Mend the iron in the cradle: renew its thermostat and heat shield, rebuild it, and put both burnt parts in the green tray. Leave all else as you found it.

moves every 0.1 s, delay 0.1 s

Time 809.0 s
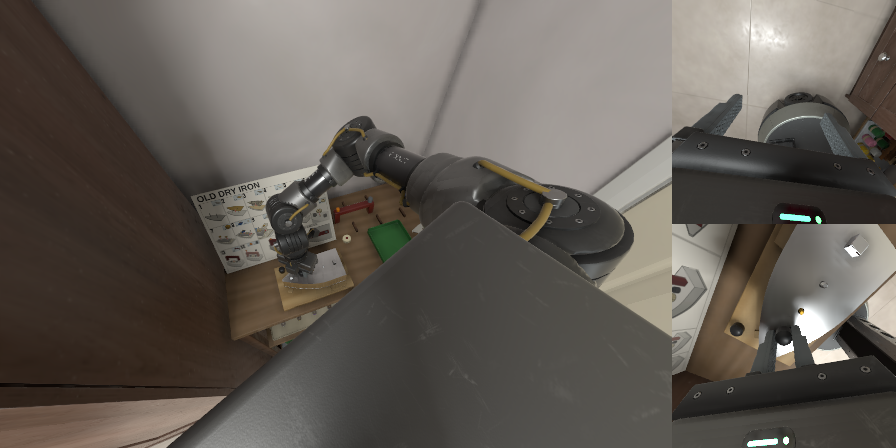C555 R472685329500600500599500485022e514582360 L431763139500600500468500595110e442644183 E460555

R500499500500434500500
R500499500500434500500
R500499500500434500500
R500499500500434500500e493491500
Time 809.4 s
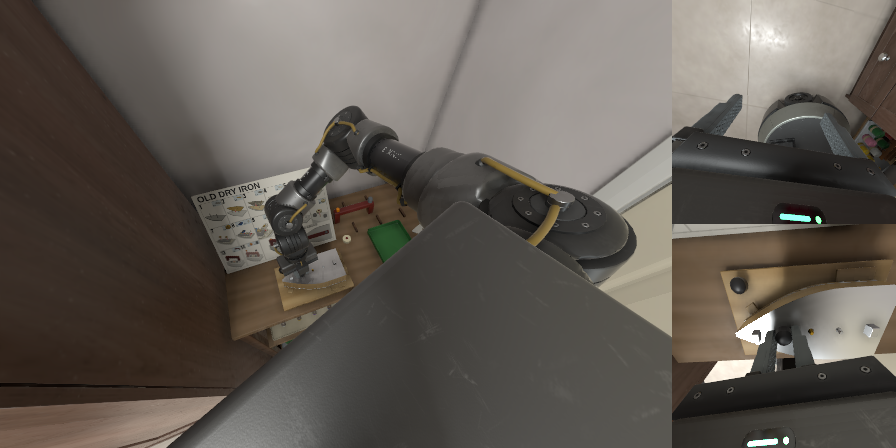C555 R472685329500600500573500568022e509577360 L431763139500600500468500595110e442644182 E460555

R500499500500434501500e497496500
R500499500500434501500e500500500
R499499500500435501500e501501500
R499499500500435500500e500500500
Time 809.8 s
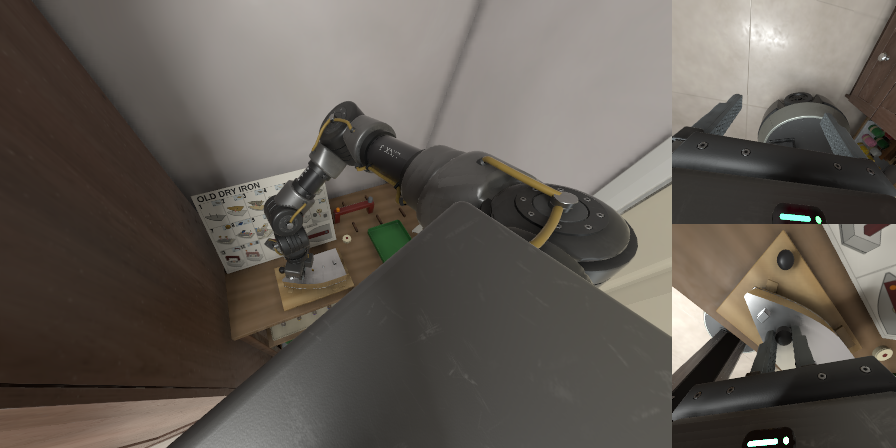C555 R472685329500600500493500600022e508576360 L432763139500600500468500595110e442644182 E460555

R499499500500434501500e502500501
R500499500500433501500e501499501
R500499500500434500500e502500501
R500499500500434500500
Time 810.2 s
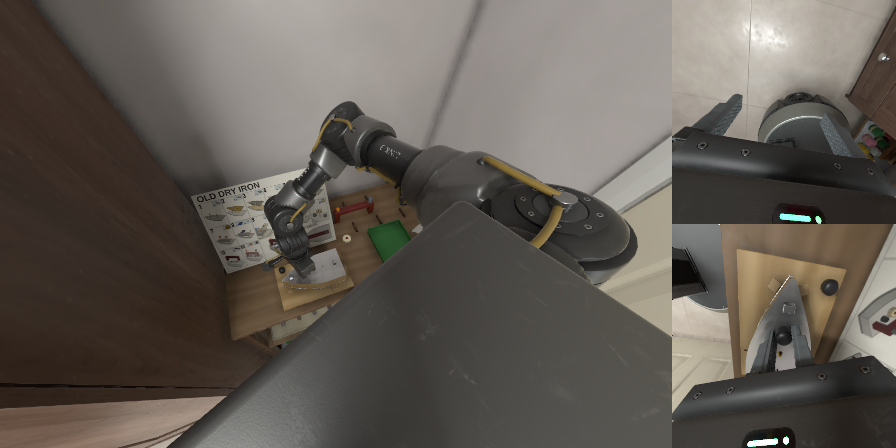C555 R472685329500600500418500557022e508576360 L432763139500600500468500595110e442644183 E460555

R500499500500434500500
R500499500500442500510
R500499500500483500500
R500499500500530500500
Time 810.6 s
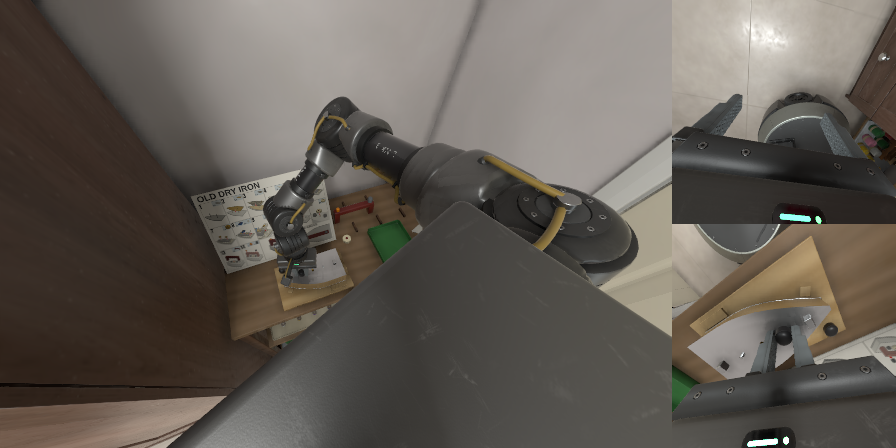C555 R472685330500600500400500493024e505573360 L432763139500600500468500595110e442644182 E460555

R500499500500559500500
R501500501500566500500
R501501500500566500500
R500500500500566500500e510513500
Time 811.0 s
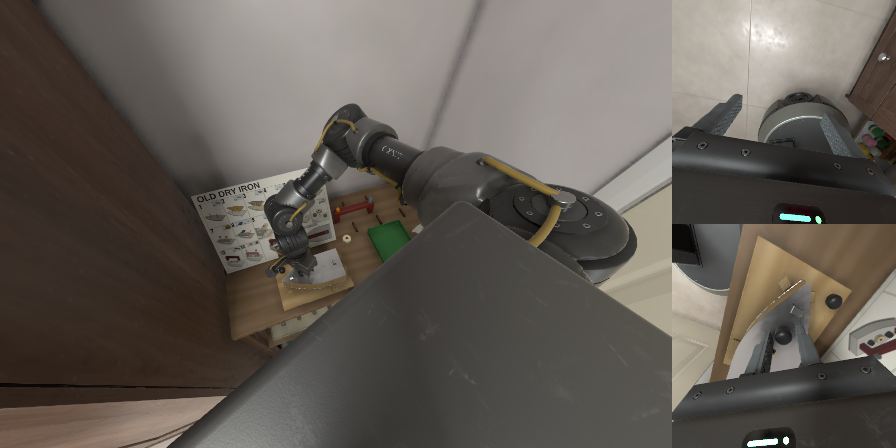C555 R472685329500600499428500569032e511579360 L431763139500600500468500595110e442644182 E460555

R499500500500566500500
R499500500500565500500
R501500500500566500500
R501500500500566500500
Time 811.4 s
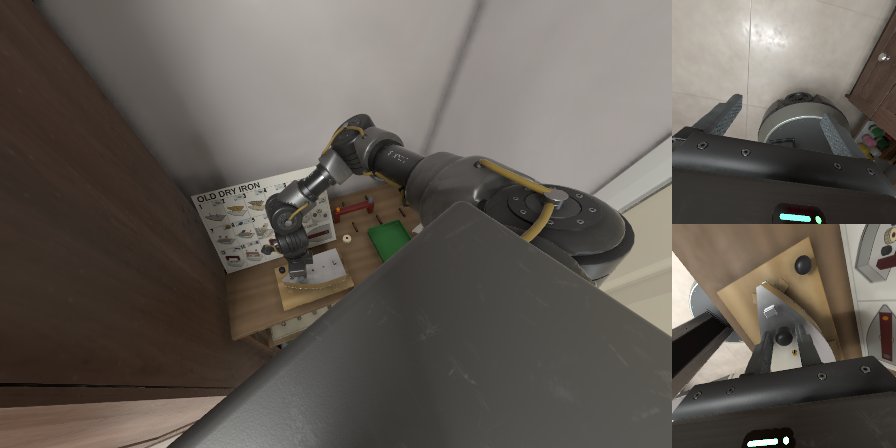C555 R472685330500600500509500600032e515584360 L432763139500600500468500595110e442644182 E460555

R500500500500566499500
R499500500500566499500e506512497
R500500500500566500500
R500501500500566500500
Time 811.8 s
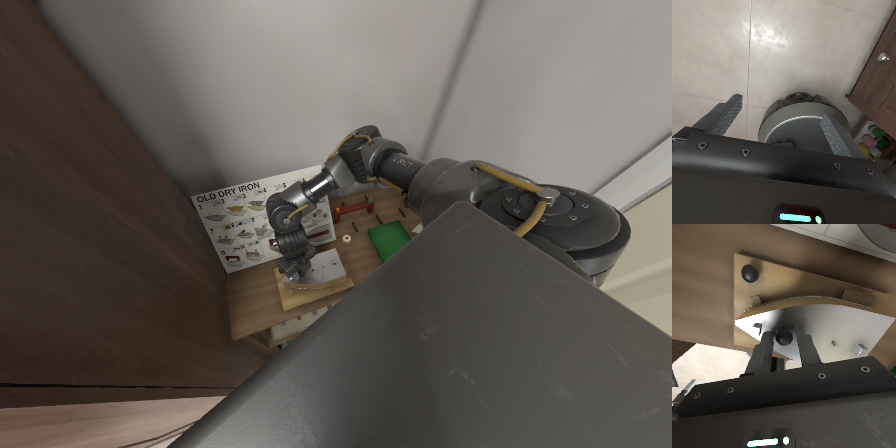C555 R472685330500600499583500555032e519589359 L432763139500600500468500595110e442644183 E460555

R501500500500566500500
R500500499500566499500e502506498
R500500500500566499500e499501499
R499500500500566500500e499500499
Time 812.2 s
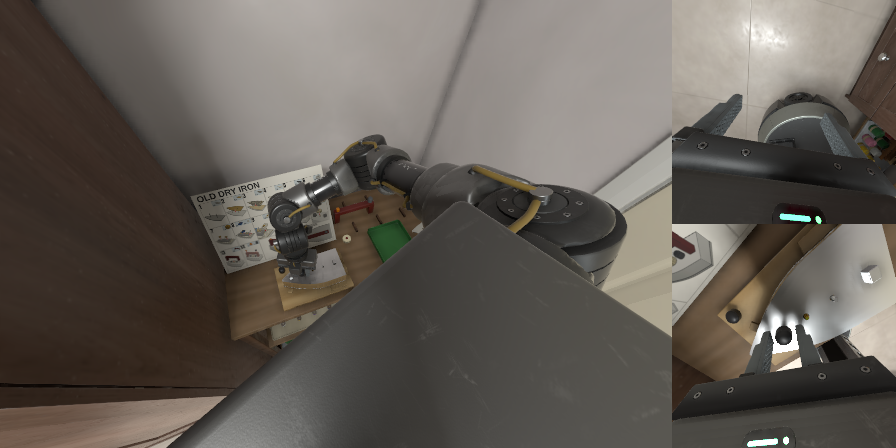C555 R472685329500600500595500469032e520592358 L431763139500600500468500595110e442644183 E460555

R500500500500566500500e500500500
R500500500500566500500e499500500
R501500500500566500500e498498500
R500500500500565500500
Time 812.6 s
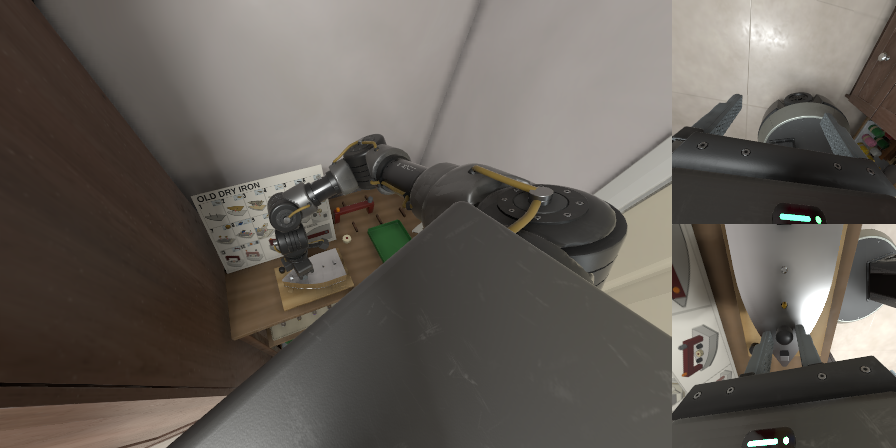C555 R472685330500600500535500406032e520592358 L431763139500600500468500595110e442644182 E460555

R500500500500566500500e499499500
R500500500499562500500
R500499500500541500500
hold
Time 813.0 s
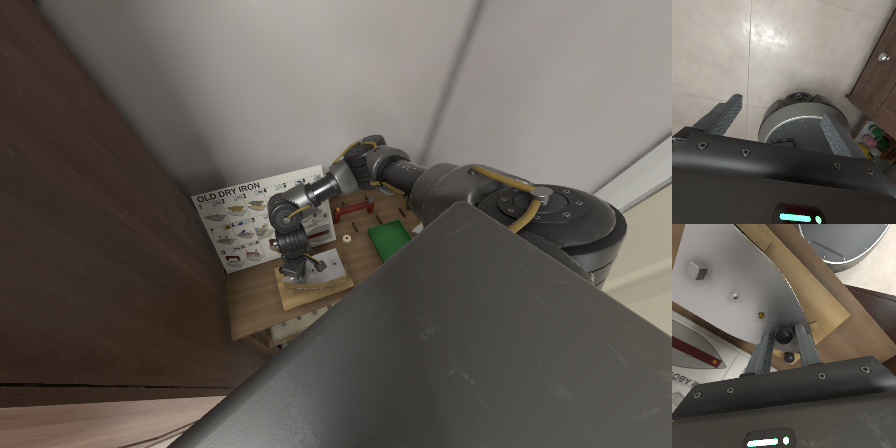C555 R472685330500600500459500409032e521593358 L432763139500600500468500595110e442644182 E460555

R500500500500503500500
hold
hold
R500500499500475500485e495493502
R500500499500450500500
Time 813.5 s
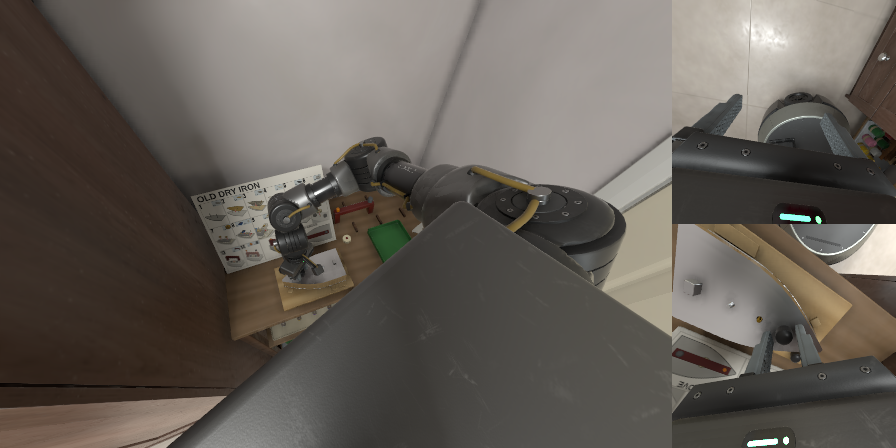C555 R472685330500600500458500409032e521593358 L432763139500600500468500595110e442644182 E460555

R499499500500436500500
R500500500500435500500
R499499500500433500500e490485503
R499499500500433500500
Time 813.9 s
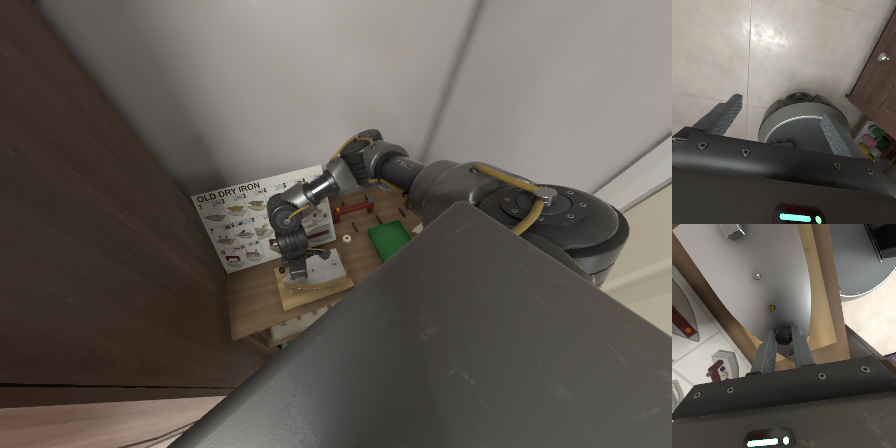C555 R472685329500600500540500408022e517588359 L431763139500600500468500595110e442644182 E460555

R499499500500434500500
R499499500500434500500e489485502
R499499500500435500500
R499499500500434500500
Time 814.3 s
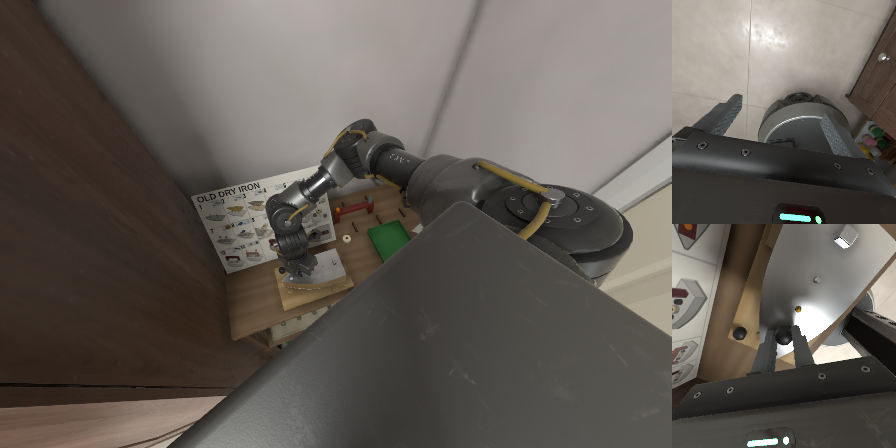C555 R472685329500600500597500474022e513582360 L431763139500600500468500595110e442644182 E460555

R499499500500434500500e488484501
R499499500500434500500
R499499500500434500500
R499499500500434500500e494492500
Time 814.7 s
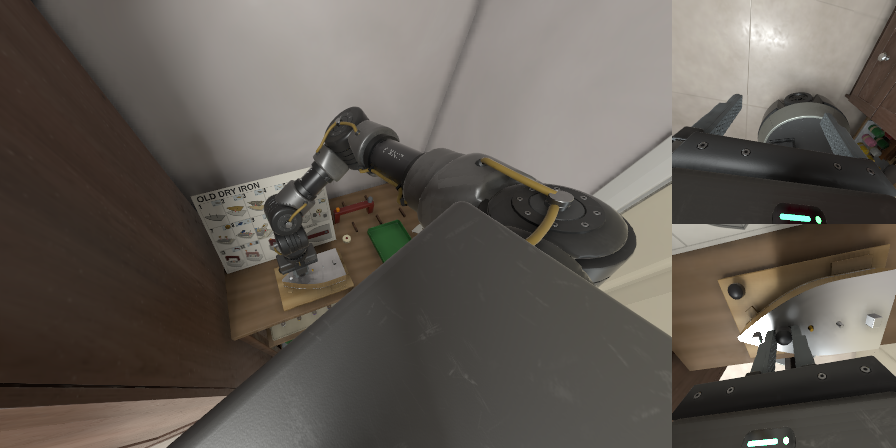C555 R472685329500600500581500559022e509576360 L431763139500600500468500595110e442644183 E460555

R499499500500434501500
R499499500500434501500e500499500
R499499500500433500500e501500500
R499499500500434500500e501501500
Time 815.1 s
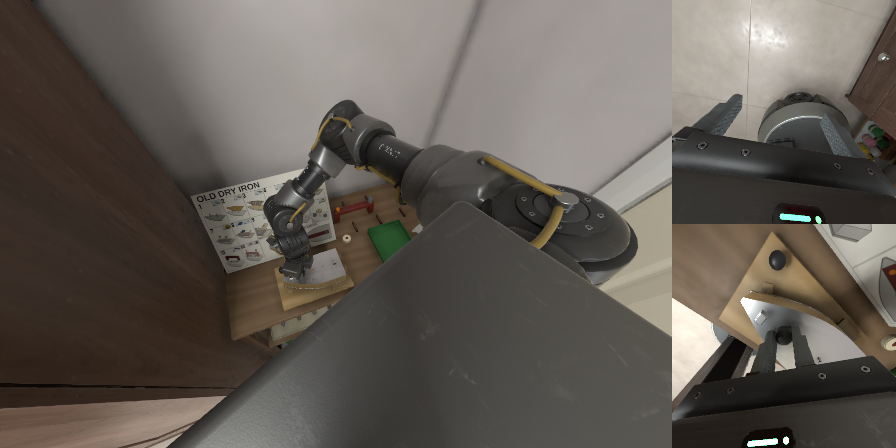C555 R472685329500600500504500600022e508576360 L431763139500600500468500595110e442644182 E460555

R499499499500435501500e499498500
R499499499500434500500e499499500
R499499499500434500500e500500500
R499499499500434500500
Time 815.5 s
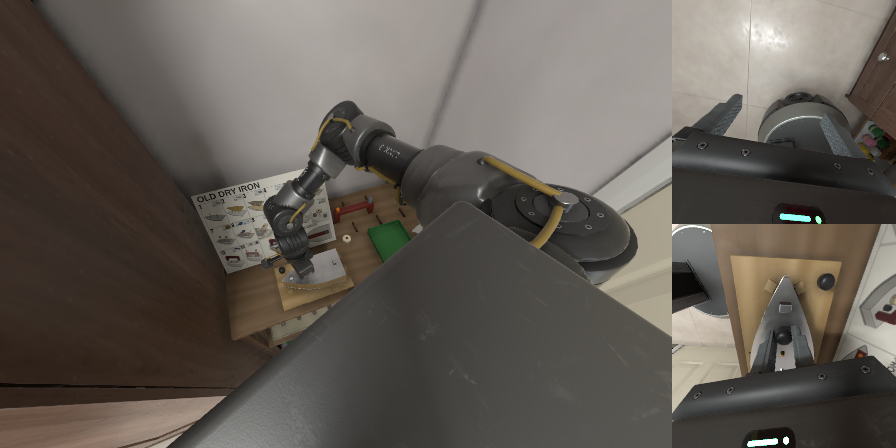C555 R472685329500600500424500566022e507575360 L431763139500600500468500595110e442644182 E460555

R499499499499434500500
R499499499499442500510
R499499499500483500500
R500499499500529500500
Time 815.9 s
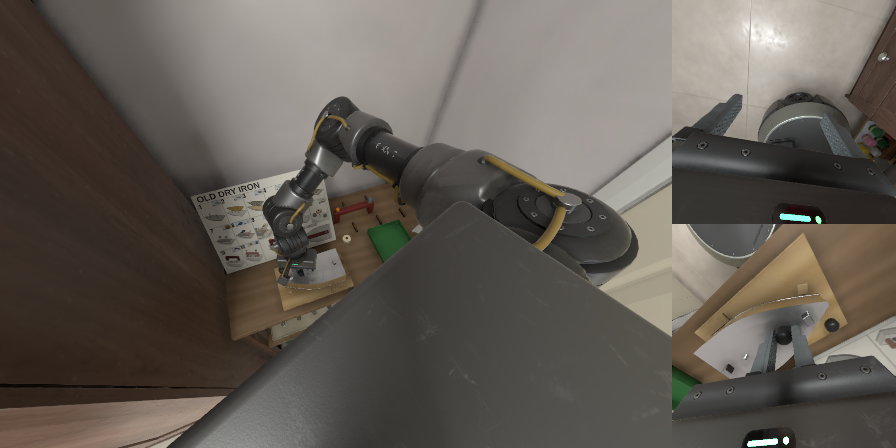C555 R472685329500600500400500490030e504572359 L431763139500600500468500595110e442644182 E460555

R502500500500558500500
R501500501500564500500
R501501501500564500500
R500501500500565500500
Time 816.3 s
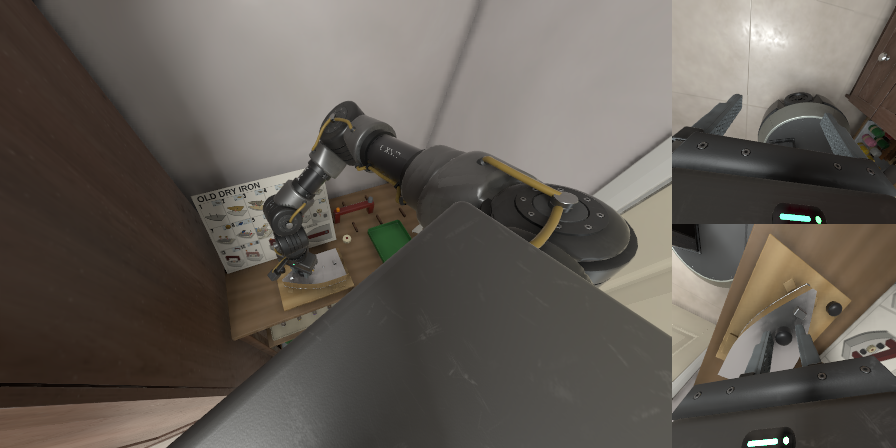C555 R472684329500600500419500559032e510578360 L431763139500600500468500595110e442644182 E460555

R500500500500564500500
R500500500500564500500
R500500501500565500500
R501500500500565500500
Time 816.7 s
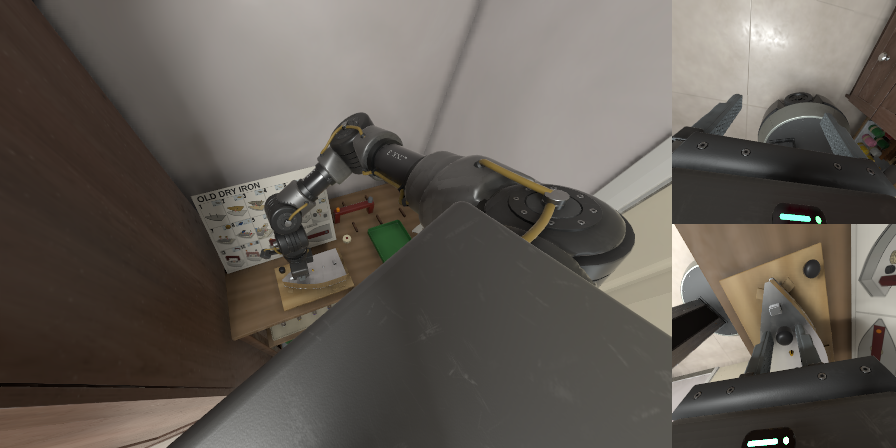C555 R472685329500600500494500600032e515584360 L432763139500600500468500595110e442644182 E460555

R500500500500564500500
R500500500500564500500
R500500500500564499500e505511497
R500500499500565499500
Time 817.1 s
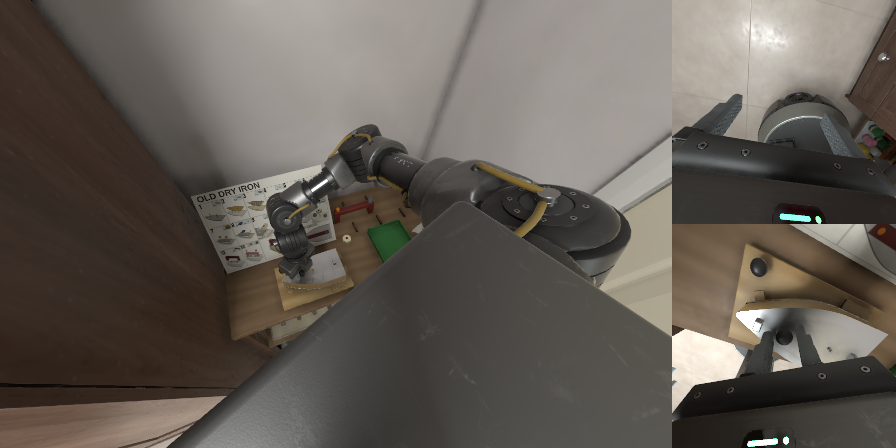C555 R472684329500600499573501569032e519589359 L432763139500600500468500595110e442644182 E460555

R499500500500564500500
R500501500500564500500e503506498
R500500500500564500500e500501499
R500500500500564499500e499500499
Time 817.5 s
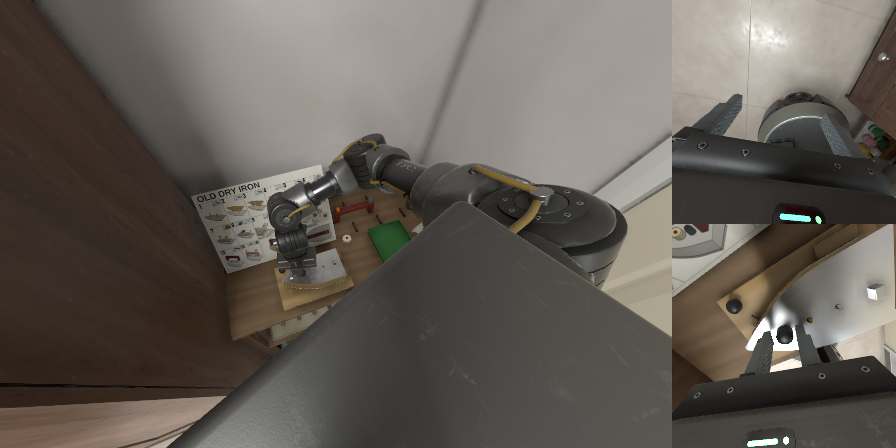C555 R472684329500600500599500488032e520592358 L431763139500600500468500595110e442644183 E460555

R500500500500564499500e499500500
R500500500500565500500e499500500
R500500500500565500500e499498501
R501500500500564500500
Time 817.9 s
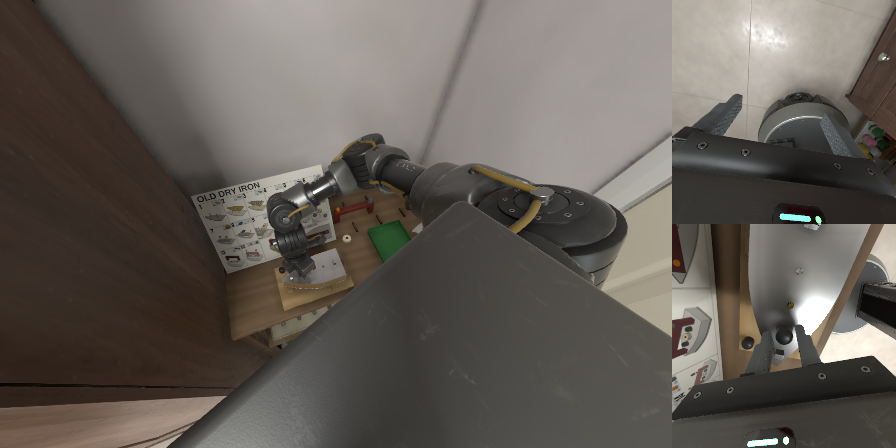C555 R472684329500600500554500416032e520592359 L432763139500600500468500595110e442644183 E460555

R500500500500564500500e499499500
R500500500500565500500
R499499500500564500500e502504498
R501500499499556500485
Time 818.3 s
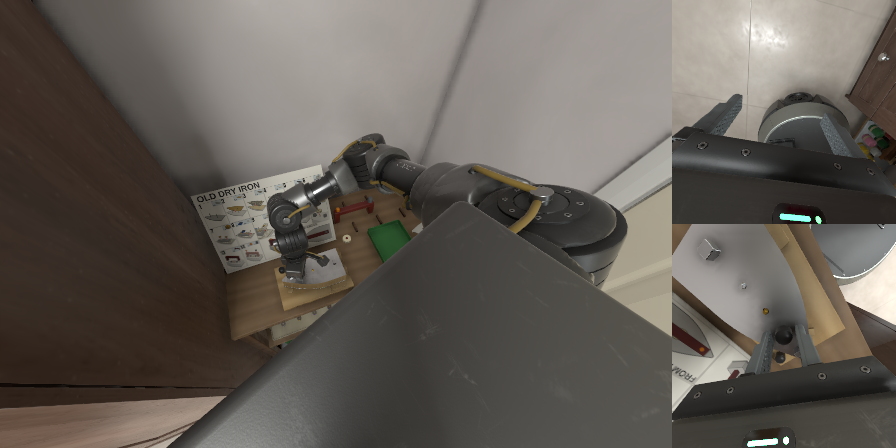C555 R472684329500600500470500404032e521593358 L432763139500600500468500595110e442644182 E460555

R500500500500516500500
R501500500500471500500
R500499500500443500500e492488504
R499499500500436500500
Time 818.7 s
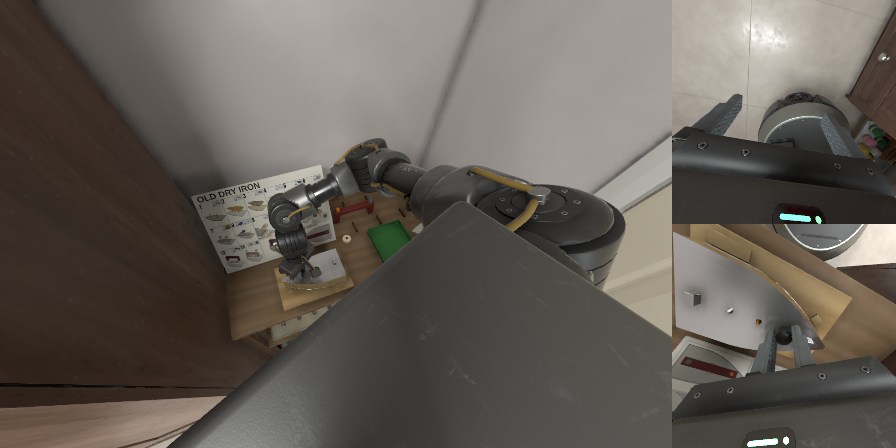C555 R472685329500600500464500407021e520593358 L431763139500600500468500595110e442644182 E460555

R499499500500435500500
R499499500500436500500e491486504
R499499500500435500500
R499499500500436500500
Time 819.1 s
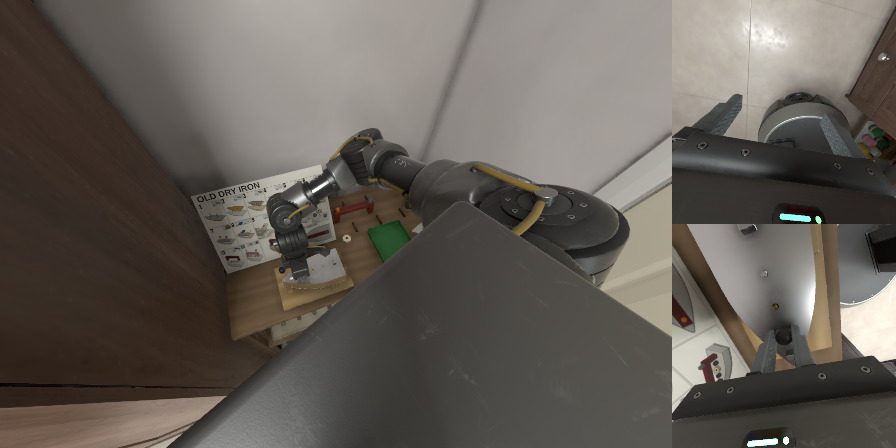C555 R472684330500600500549500413021e517587360 L431763139500600500468500595110e442644183 E460555

R499499499500435500500e491486502
R499499499500436500500
R499499499500436500500
R499499499500436500500e489485501
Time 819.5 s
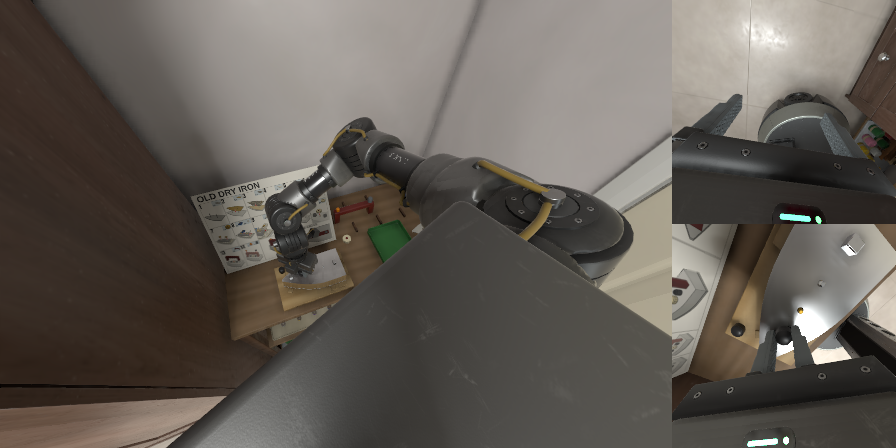C555 R472685329500600500598500482021e513582360 L431763139500600500468500595110e442644182 E460555

R499499499500436500500
R499499499500436500500
R499499499500436500500e488484500
R499499499500436500500e492489500
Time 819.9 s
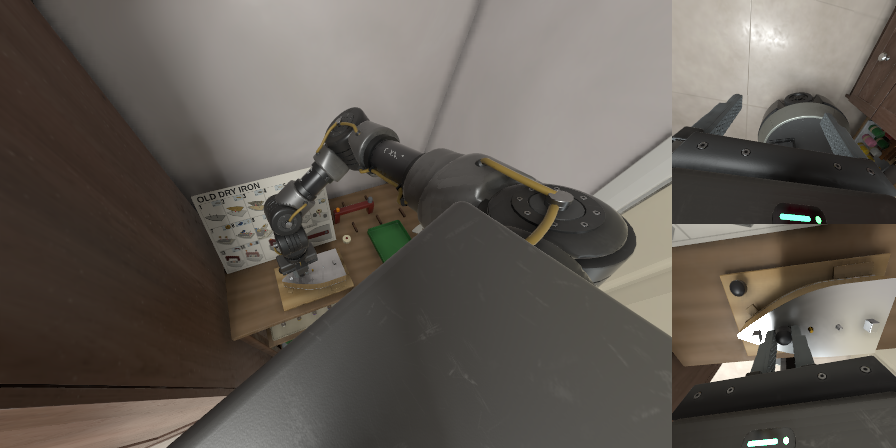C555 R472685329500600500577500564021e509577360 L431763139500600500468500595110e442644182 E460555

R499499499500436500500
R499499499500436500500e501500501
R500499500499436500500
R500499500499436500500e504503501
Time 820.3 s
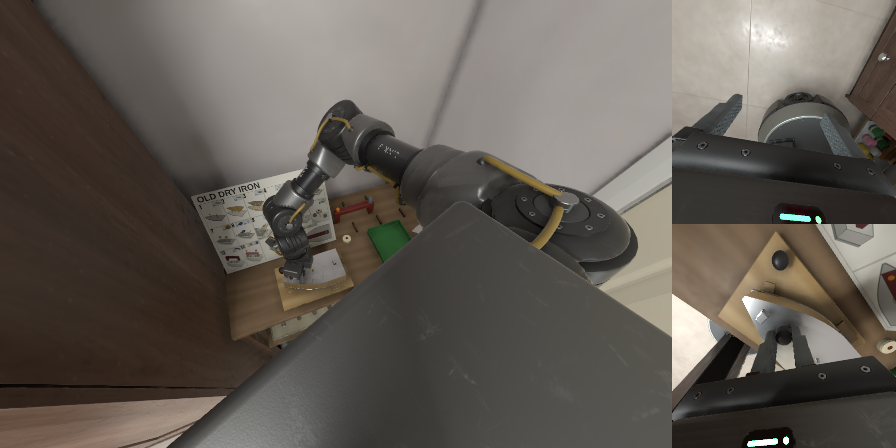C555 R472684329500600500501500600021e507575360 L431763139500600500468500595110e442644183 E460555

R500499500500435500500
R499499500500436500500e502500501
R499498500500436500500e500500500
R499498500500436500500e502500501
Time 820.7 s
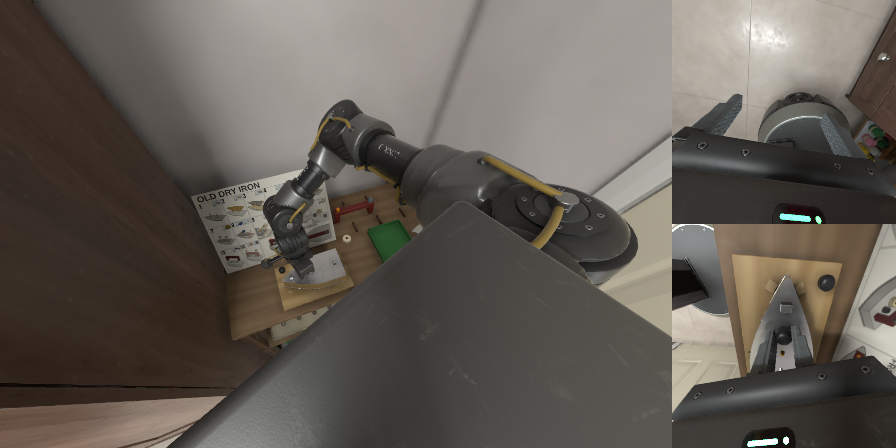C555 R472684329500600500424500565021e508575360 L431763139500600500468500595110e442644182 E460555

R499497500500435500500
R499496500500439500500
R499496500500459500500
R499496500500482500500
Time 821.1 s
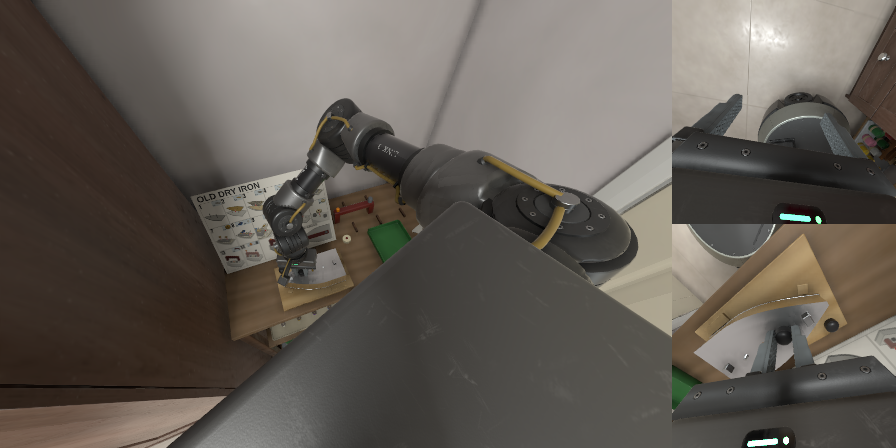C555 R472684329500600500401500486021e505573360 L431763139500600500468500595110e442644182 E460555

hold
hold
R500500500500500500500
hold
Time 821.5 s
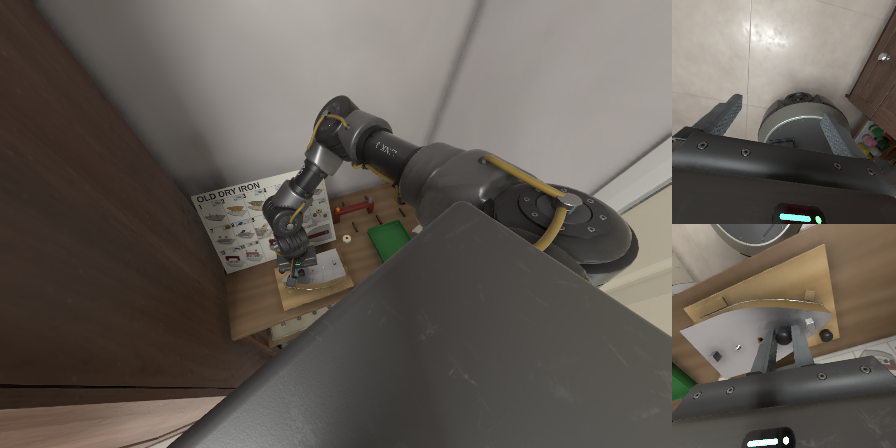C555 R472684329500600500402500479021e505572359 L431763139500600500468500595110e442644182 E460555

hold
hold
R500498499500525500510
R500497499500550500500
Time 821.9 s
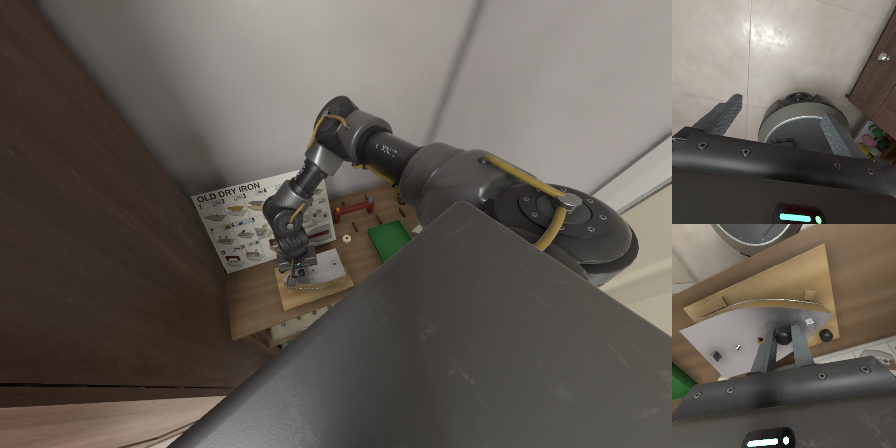C555 R472684329500600500402500481021e506573360 L432763139500600500468500595110e442644182 E460555

R499497499500564501500
R500498500500566501500
R501500500500567500500
R501501501500566500500
